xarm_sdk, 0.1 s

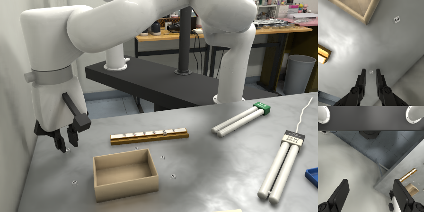R 320 23 1135, 0 0 -100, 0 100 0, 89. L 705 215 861, 0 0 -100, 99 -11 0, 22. Camera 959 694 1207, -69 -56 -46, -63 78 0
right.set_servo_cartesian([319.7, 22.9, 1134.9, 180.0, 0.0, -180.0])
right.set_gripper_position(850)
left.set_servo_cartesian([705.1, 214.6, 861.1, -179.8, -0.2, 83.8])
left.set_gripper_position(211)

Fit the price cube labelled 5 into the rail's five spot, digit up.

right.set_servo_cartesian([319.6, 22.8, 1134.9, 180.0, 0.0, -180.0])
left.set_servo_cartesian([704.7, 214.2, 850.0, -180.0, -0.1, 83.3])
left.set_gripper_position(216)
